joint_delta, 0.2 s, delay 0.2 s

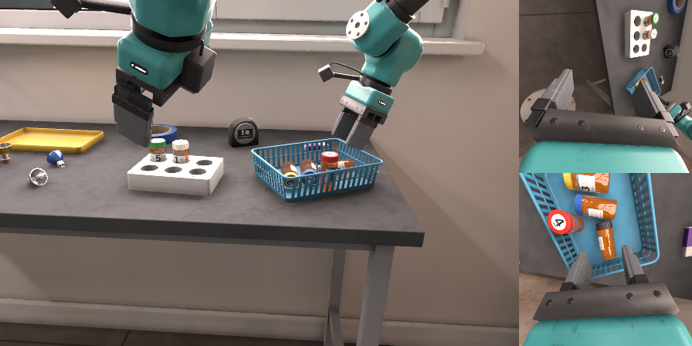R joints -2 47 93 3 32 105, 684 -192 86, 13 37 -92, 96 -28 2, 50. L joints 3 21 116 120 -12 84, 571 232 224, 57 -7 -82, 48 -78 40, 94. Camera 111 393 335, 77 -50 -38, -54 -84 2

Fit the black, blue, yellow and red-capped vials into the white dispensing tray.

R496514495448513548500 L500500500501501499500
